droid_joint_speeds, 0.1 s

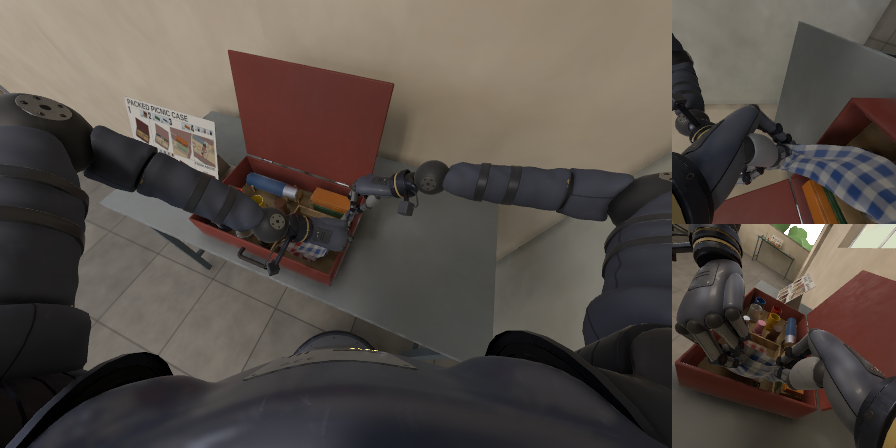R joints 75 52 -101 108 92 -22 -10, 485 -78 211, -2 29 -96, 52 82 24, 0, tips 17 44 124, 25 50 126, 6 46 124, -10 43 56, -22 42 51. L joints 96 24 -136 117 -29 -17 60, 419 -31 183, 57 -31 -76, 46 89 -2, 0, tips 13 -42 124, 24 -47 125, 7 -53 126, -10 -43 56, -22 -42 51. Torso joints 830. Base. Head -3 58. Camera 119 -4 726, 53 -3 -85, -5 -100 0

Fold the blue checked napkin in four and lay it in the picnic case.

[0.04, -0.06, 0.01, -0.01, -0.04, -0.04, 0.10, 1.00, 0.000, 0.000, 0.000, 0.000, 0.000, 0.000, 0.000, 0.000, 0.000, 0.000, 0.000, 0.000, 0.000, 0.000, 0.000, 0.05, 0.05, 0.01, 0.01, 0.01, 0.06, 0.00, 1.00, 0.000, 0.000, 0.000, 0.000, 0.000, 0.000, 0.000, 0.000, 0.000, 0.000, 0.000, 0.000, 0.000, 0.000, 0.000, 0.000, 0.000, 0.000, 0.00, 0.00, 0.00]
